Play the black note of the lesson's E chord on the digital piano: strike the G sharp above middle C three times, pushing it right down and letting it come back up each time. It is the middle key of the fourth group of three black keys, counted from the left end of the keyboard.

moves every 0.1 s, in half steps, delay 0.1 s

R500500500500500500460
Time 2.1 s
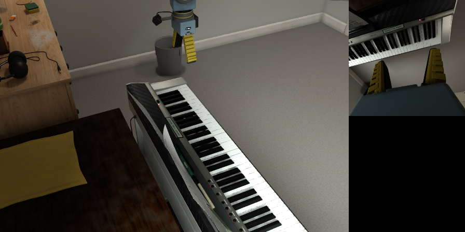C538 R504644518500600500462500593092e560580528

R503506492500494500460
R508518483500486500460
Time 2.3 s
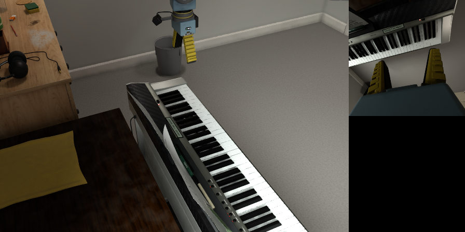C538 R504644518500600500462500592086e560580528

R515532466500478500460
R523542452500468500460
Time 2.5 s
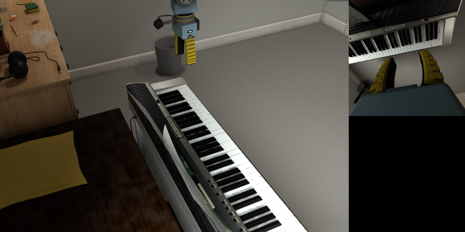C538 R505647515500600500456500590050e561582527

R531552438500460500460
R537558428499456502500
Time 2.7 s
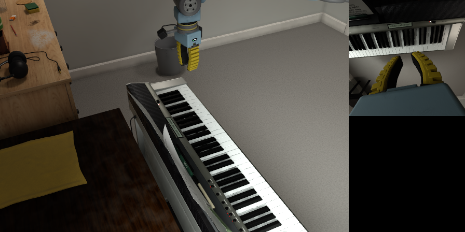C538 R507651511500600500447500585025e562584524

R538558419498454503500
R541554416499452504500
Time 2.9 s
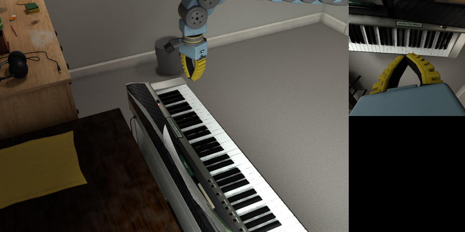C538 R511657503500600500433500575000e566588519

R542552417499452504500
R543550412498452506500
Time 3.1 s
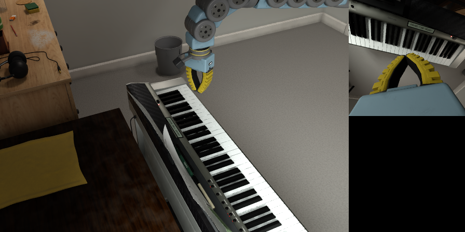C538 R515664494499600500421499561000e569592513

R543548412497452510500
R543548412496454512500
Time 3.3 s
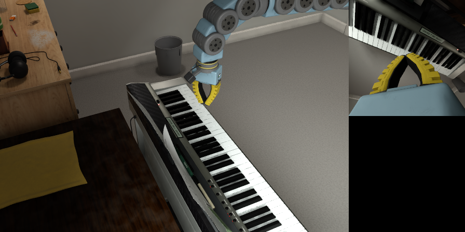C538 R521671482497600499409497541000e573595507

R545550414496454515500
R539548414496452522500
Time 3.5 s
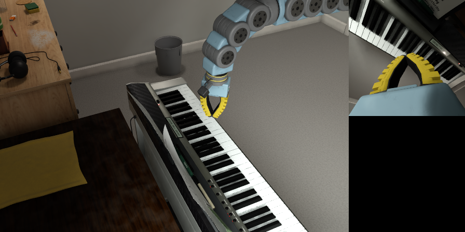C538 R525675474494600498404495529000e578598502

R542548411497452528500
R539550412497454530500
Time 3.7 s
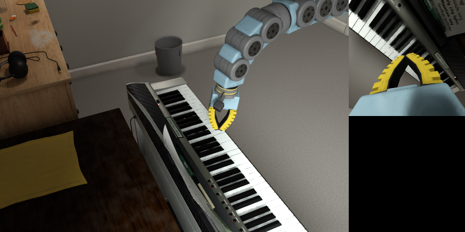C538 R530682462485599494401486506000e584600497

R534552418498456533500e562516461
R525550426498462536500
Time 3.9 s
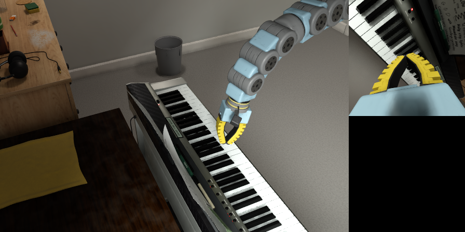C538 R534688453476597491404475489000e592604491

R520546437496468532500
R513544452497476528500
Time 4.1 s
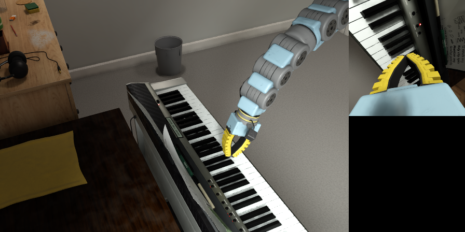C538 R537694444465593487410463476000e598607487

R504534465496484522500
R502528477498492516500
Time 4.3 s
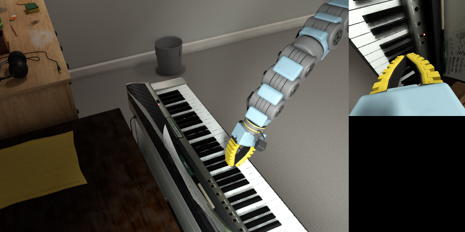C538 R538698440458589483416455469000e602613485

R498516489497496510500
R498504496
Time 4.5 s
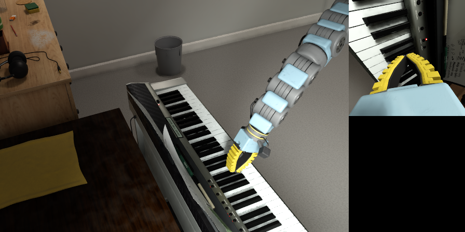C538 R538701438455587482419451467000e605618484

hold
hold
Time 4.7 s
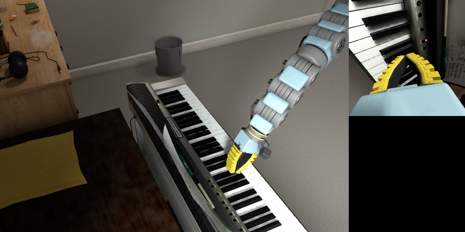C538 R538701438454587481420450467000e606619484

R500502500
R501514498
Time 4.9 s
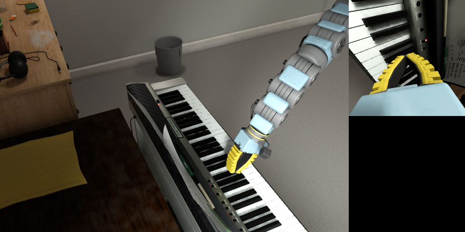C538 R538701438454587481420450467000e606618484

R501524498
R500528500
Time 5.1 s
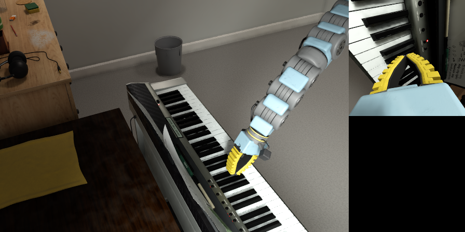C538 R538703437454587481420450467000e606620484

R500528500
R500528500
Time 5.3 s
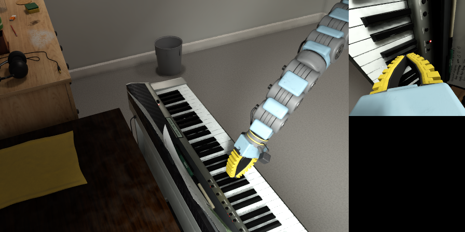C538 R538706437454587481420450468000e605623484

R499524502
R500514500
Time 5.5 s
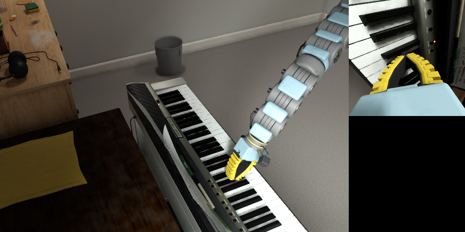C538 R538709437454587481420450467000e605626484

R502504501
R502494501
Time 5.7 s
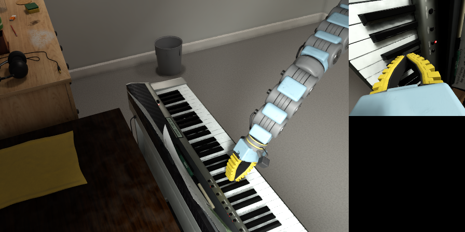C538 R538710437454587481420450468000e605627484

R502486501
R500478500
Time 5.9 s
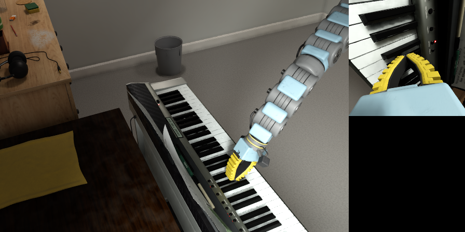C538 R538709438454587481420450468000e605626484

R501478498
R498496499
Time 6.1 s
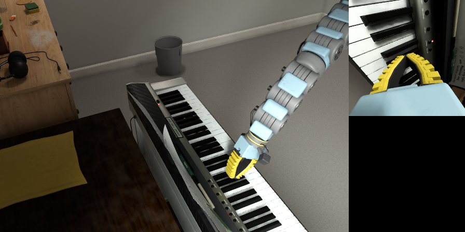C538 R538706437454587481420450468000e605623484

R497516500
R499524502
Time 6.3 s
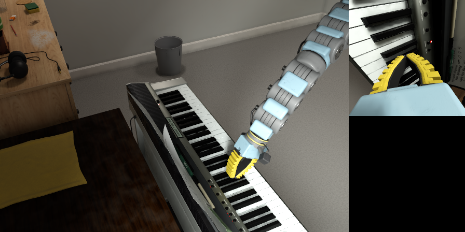C538 R538707437454587481420450468000e605623484

R502522501
R503512500
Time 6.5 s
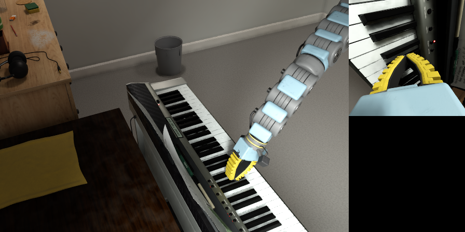C538 R538709437454587481420450467000e605626484

hold
R502496501
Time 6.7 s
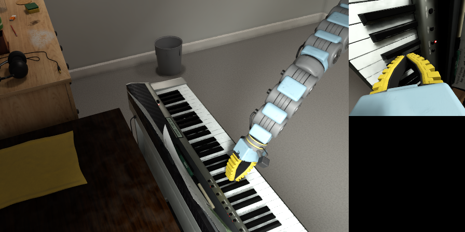C538 R538710437454586481420450468000e605626484

R502486501
R501478498
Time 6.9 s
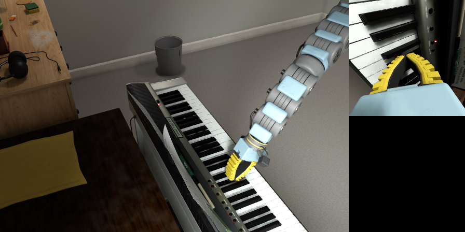C538 R538709438454587481420450468000e605626484

R500478497
R498496499
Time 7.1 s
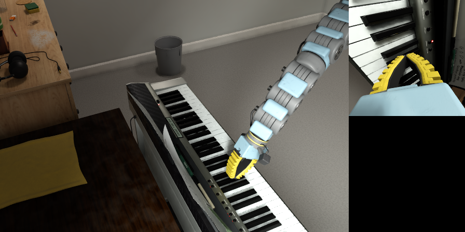C538 R538707437454587481420450468000e605623484

R499514502
R500524503
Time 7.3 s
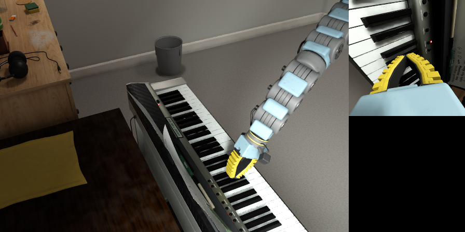C538 R538707437454587481420450468000e605623484

R500522500
R500512500
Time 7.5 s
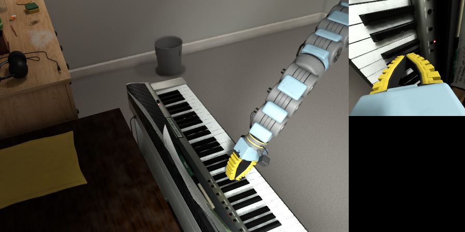C538 R538709437454587481420450468000e605625484

hold
R500496500
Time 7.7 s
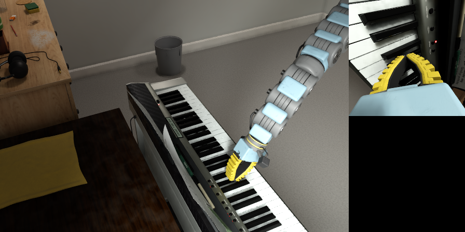C538 R538710437454587481420450468000e605626484

R500484500
R500476500e505484496
